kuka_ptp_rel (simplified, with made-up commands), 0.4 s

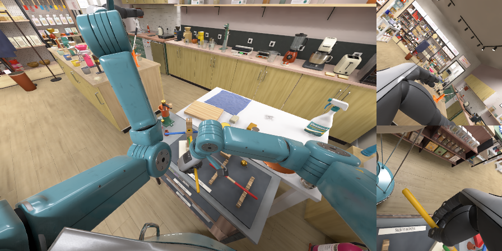R joints 66 16 -81 110 62 -81 -19, 346 16 206, 29 -29 -91, -21 91 -36, 6, tips 15 36 124, 24 56 125, 7 57 125. L joints 56 -20 5 116 -43 -71 86, 569 268 656, 99 -15 5, -15 -99 0, 96, tips 15 12 123, 21 -106 124, 4 -106 125. Torso joints 510. Base. Camera 102 11 672, 72 9 -69, 13 -99 0

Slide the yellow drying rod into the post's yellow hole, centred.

R: PTP_REL {A1 0.67, A2 -2.15, A3 0.36, A4 -3.94, A5 0.39, A6 0.11, A7 -0.73}
R: GRIP(0.0)
L: PTP_REL {A1 0.00, A2 0.04, A3 0.06, A4 0.05, A5 0.09, A6 -0.02, A7 -0.05}
